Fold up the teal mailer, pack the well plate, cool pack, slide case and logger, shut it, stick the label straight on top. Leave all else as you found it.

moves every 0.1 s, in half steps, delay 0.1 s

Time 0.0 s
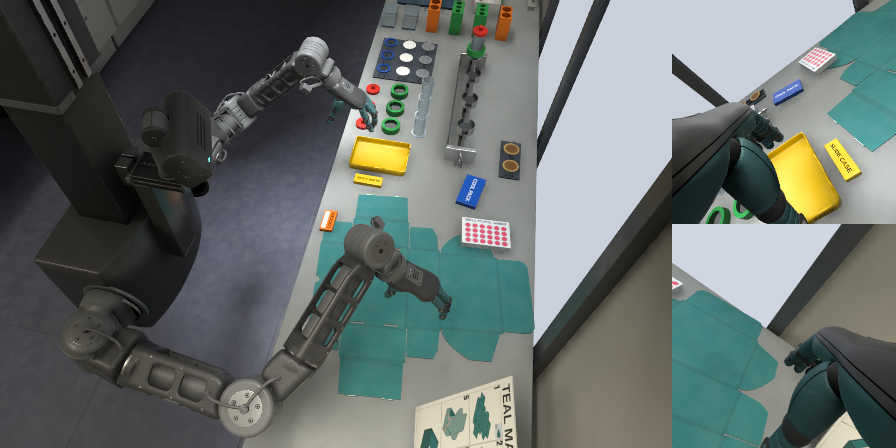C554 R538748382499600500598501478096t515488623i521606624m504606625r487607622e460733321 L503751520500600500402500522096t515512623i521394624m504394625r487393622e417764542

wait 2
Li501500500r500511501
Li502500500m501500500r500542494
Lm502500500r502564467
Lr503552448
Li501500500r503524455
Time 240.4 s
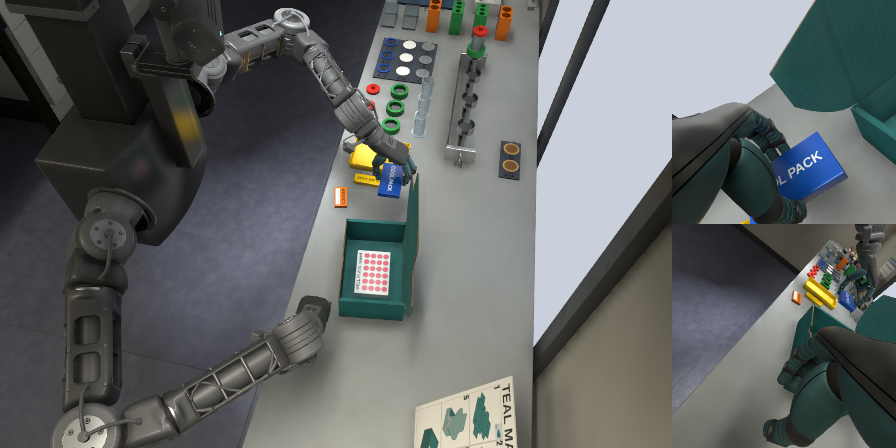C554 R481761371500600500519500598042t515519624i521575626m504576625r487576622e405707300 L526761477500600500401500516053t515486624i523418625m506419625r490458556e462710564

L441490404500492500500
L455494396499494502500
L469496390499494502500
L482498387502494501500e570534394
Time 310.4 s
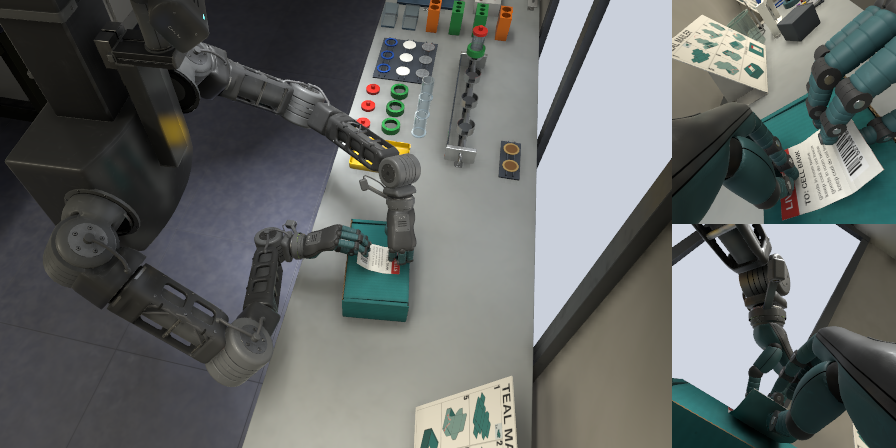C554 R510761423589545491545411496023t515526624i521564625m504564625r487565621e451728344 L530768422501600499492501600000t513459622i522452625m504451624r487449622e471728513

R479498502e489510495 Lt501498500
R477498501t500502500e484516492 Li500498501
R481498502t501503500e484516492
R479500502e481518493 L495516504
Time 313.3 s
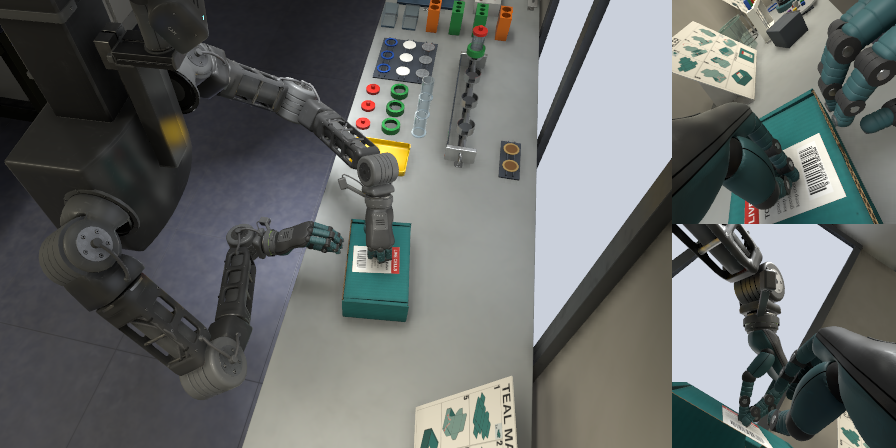C554 R494759424589545491545411496021t515529624i521564625m504564625r487565621e438740340 L518769423501600499492501600000t512458621i522454624m503452623r487449622e466731519

L499510506
L499484506t501500500m499497503
L493460505
L462466503t501494498i499503499m501501499e495488522
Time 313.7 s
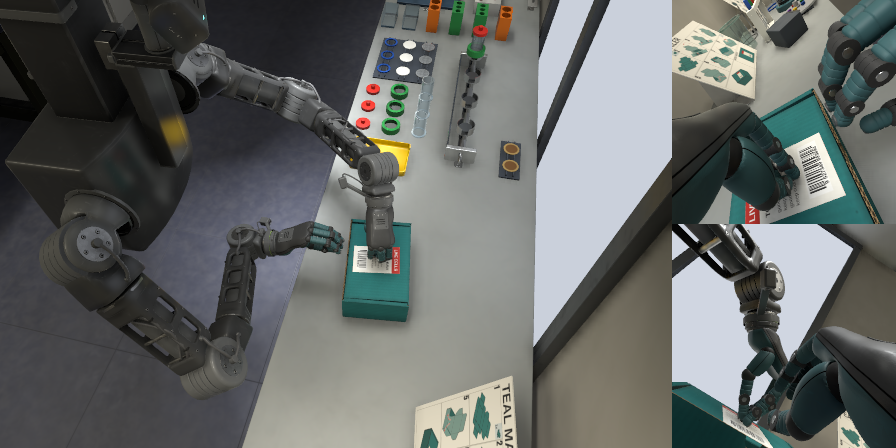C554 R494759424589545491545411496021t515529624i521564625m504564625r487565621e438740340 L518768424500600500492500600000t512459621i524450626m502450625r487449622e466730520

L435496505t503480492i498512495m501506496
L445532506t505469484i497519490m502510494
L477548501499500502500t505475487i496515492m501508495
L498534499t502489494i498506497m502505497
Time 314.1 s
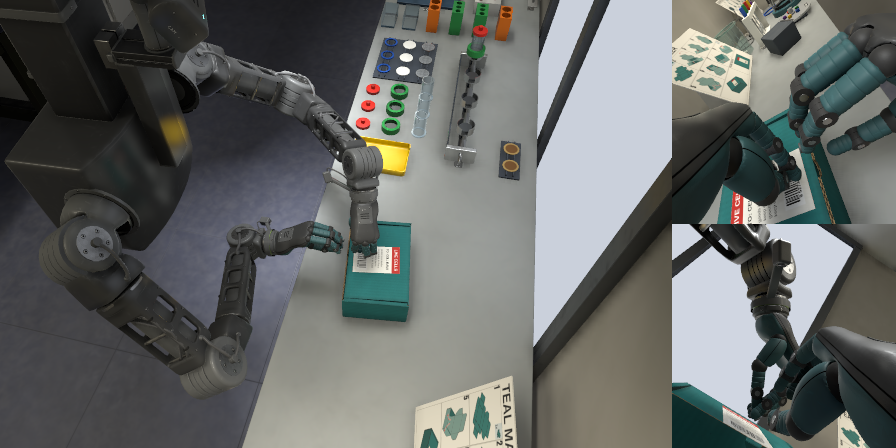C554 R494759424589545491545411496021t515529624i521564625m504564625r487565621e438740340 L508766425500600500492500600000t513448618i523456623m502451625r487449622e463730525

L503514499t502499499i503503499m502503499
Lt501507502i503497501m501500501
Lt499511504i501494503m501498503
Lt498510503m500498502
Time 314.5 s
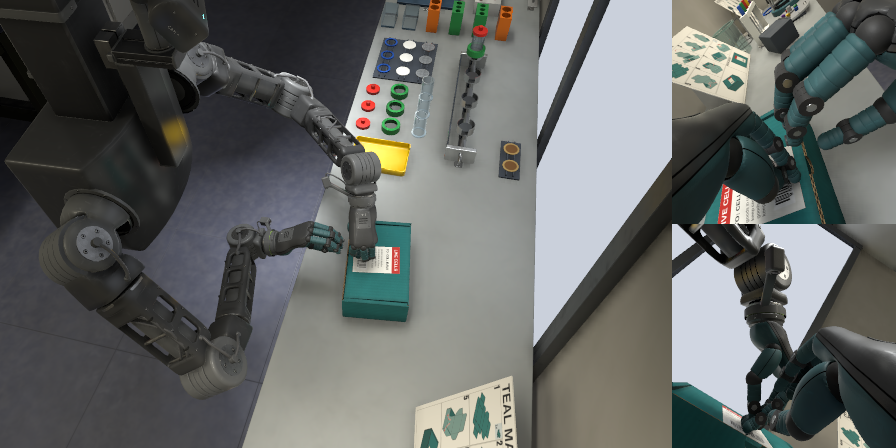C554 R494759424589545491545411496021t515529624i521564625m504564625r487565621e438740341 L508769425500600499492501600000t514447617i523456623m503452623r487449622e462731525

hold
Lt497509503i502495502
Lt497509503
R498498499t500493500i500507500m500507500r500507500 L498506504t497509502i503494502m500497502
R499482493502500505500t500485500i500515500m500515500r500515500 L498474504t496516503i504488503m499491503r499493501
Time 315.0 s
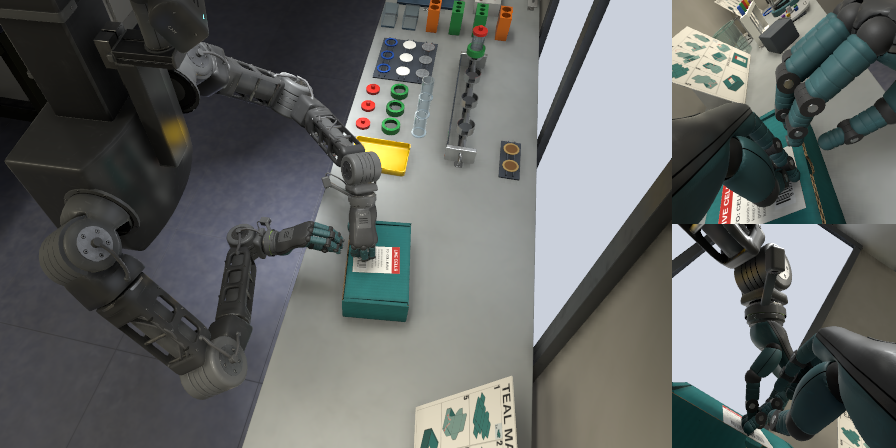C554 R494759424589545491545411496021t515529624i521564625m504564625r487565621e438740341 L508769425500600499492501600000t514449617i523455624m503452624r487449622e462731525

R499462488502500510500r500512500 L501442507t496528504i504476505m498478504r500485501
R501454485500500513500r500508500 L516440535500492500500t496535503i505467505m499472502r500474500
R501454485500500513500 L529468571500486500500t498529502i501473503m500477500r501481499
R498454486501500512500e507482477 L529486592500484500500t501516501i498484500m502487498
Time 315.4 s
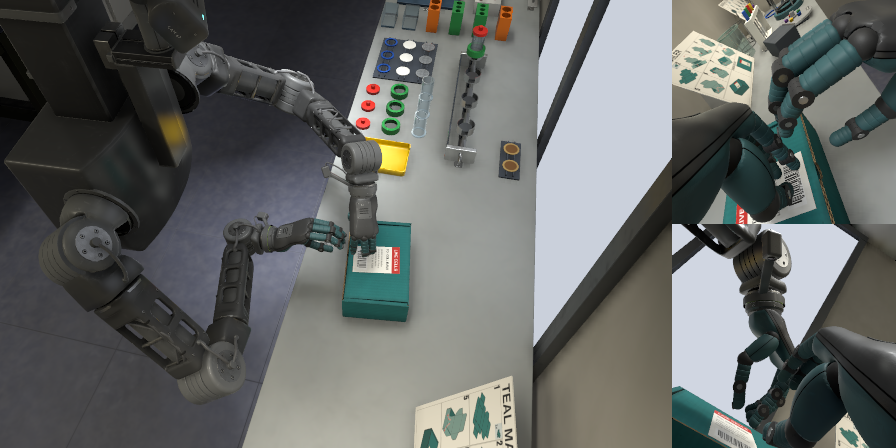C554 R494752421585552491552414495050t515515624i521579625m504579625r487579622e438737336 L510760430500600500488500599034t510477620i528429629m502429627r487430623e462727530

R497456487501500512500e510482480 L528488593500484500500t502506502i497495498r500494499
R501472489t500500501 L533486589500484500500t502501502i498497498
L533486589502482501500t502499501i497498498
L532488591502482501500t502499501i497500498
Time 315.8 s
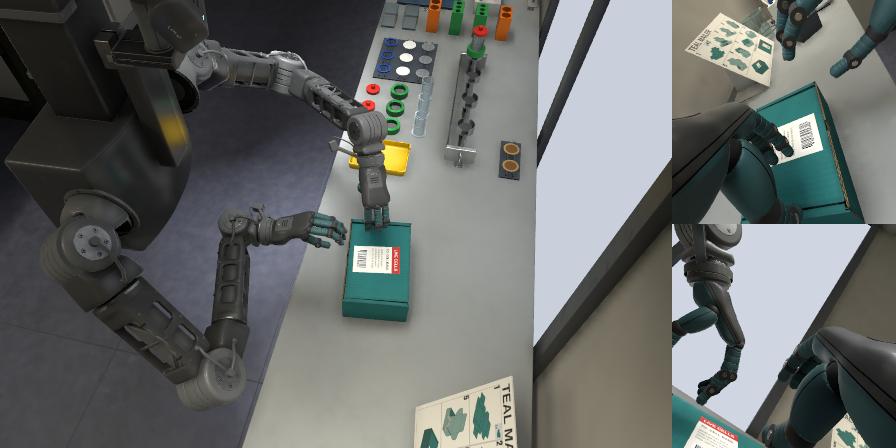C554 R494745419582557492557418495051t515514624i521579625m504579625r487579622e439735333 L516757447500600499478501598052t512488622i525420628m504420625r488421621e457722540

L532488591500484500500
L532488591500484500500
L528488584500484500500t501499501
L518492552i499500500
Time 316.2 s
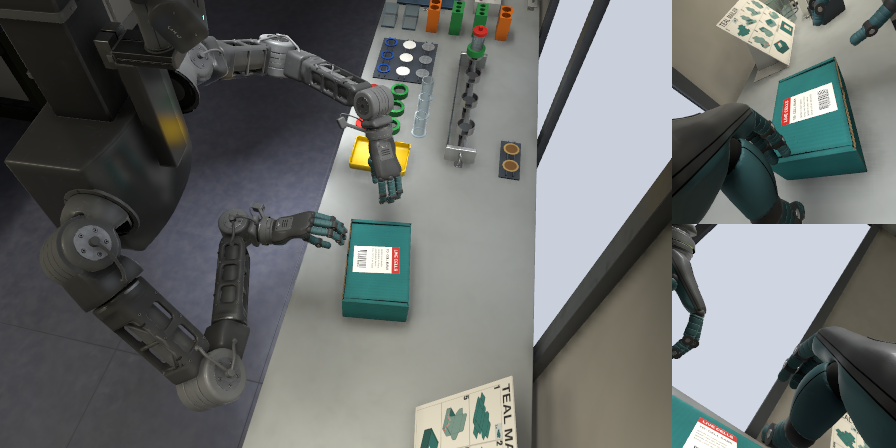C554 R494745419582557492557418495051t515514625i521579625m504579625r487579622e439735333 L523754467500600500466500594052t514487623i522420626m504420625r487420621e451716550

Lt501499501i499501499
L501500498502500501500
hold
hold
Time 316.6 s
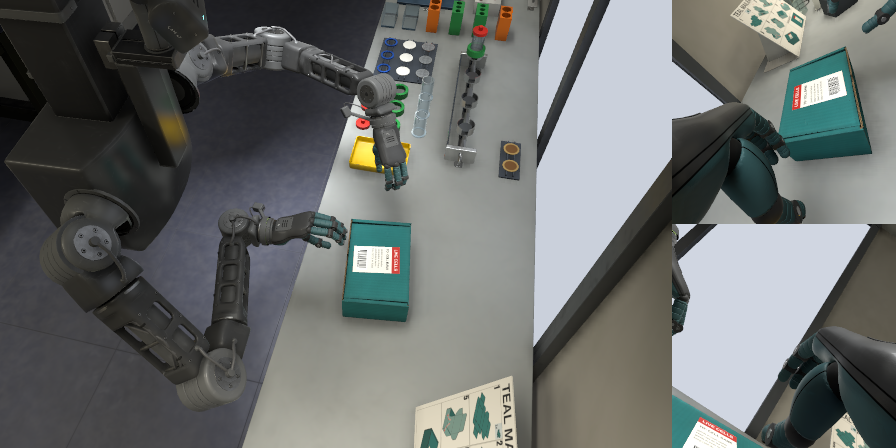C554 R494745419582557492557418495050t515514625i521579625m504579625r487579622e439735333 L526753473500600500462500592050t514486624i521421625m504420625r487420621e449713552

hold
L500500500
R502500501
hold
R503500499
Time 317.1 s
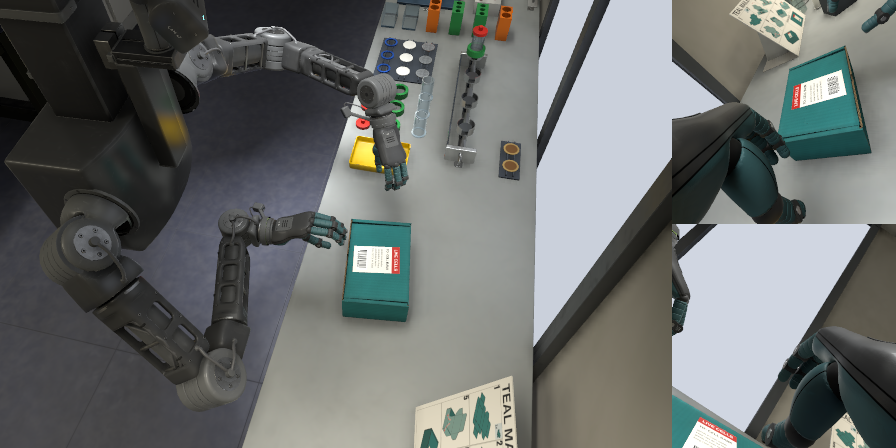C554 R494745419582557492557418495050t515514625i521579625m504579625r487579622e439735333 L526753473500600500462500592050t515486624i521421625m504420625r487420621e449713552

hold
hold
hold
hold
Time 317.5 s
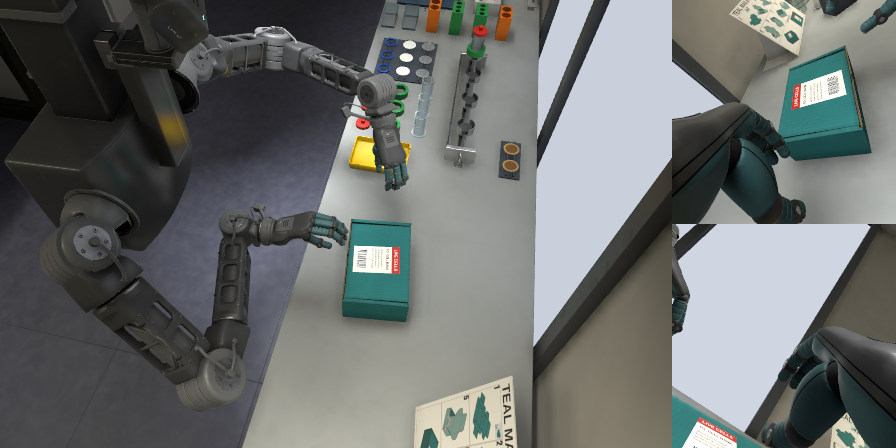C554 R494745419582557492557418495050t515514625i521579625m504579625r487579622e439735333 L526753473500600500462500592050t515486624i521421625m504420625r487420621e449713552

hold
hold
hold
hold
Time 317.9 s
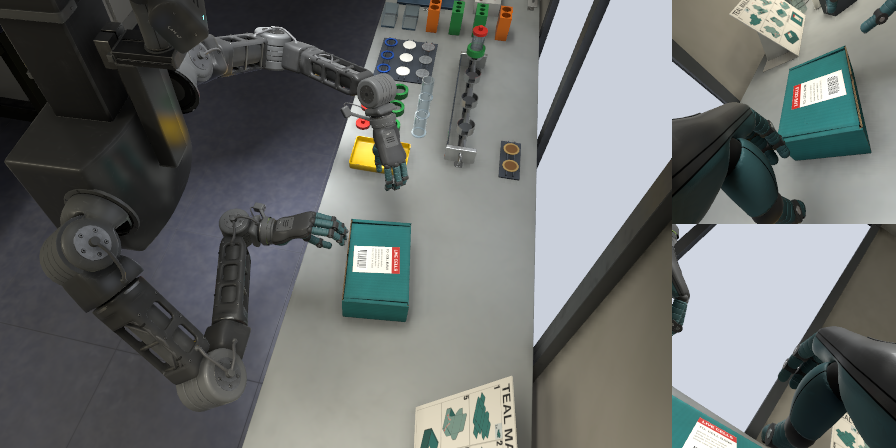C554 R494745419582557492557418495050t515514625i521579625m504579625r487579622e439735333 L526753473500600500462500592050t515486624i521421625m504420625r487420621e449713552

hold
hold
hold
hold
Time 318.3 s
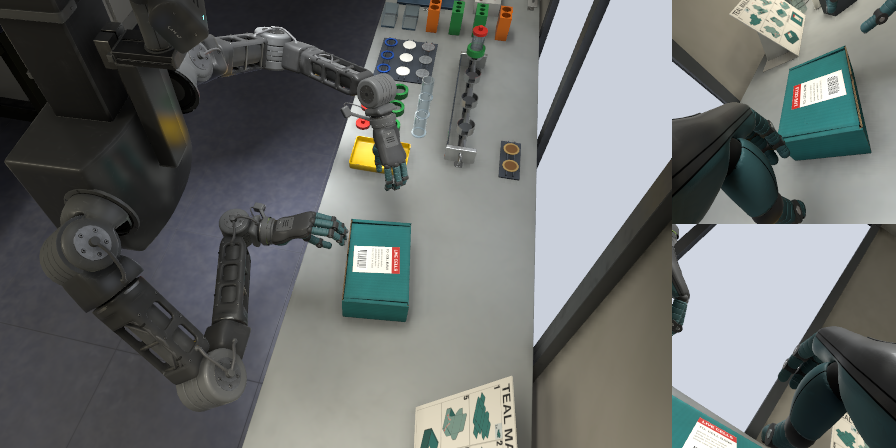C554 R494745419582557492557418495050t515514625i521579625m504579625r487579622e439735333 L526753473500600500462500592050t515486624i521421625m504420625r487420621e449713552

done
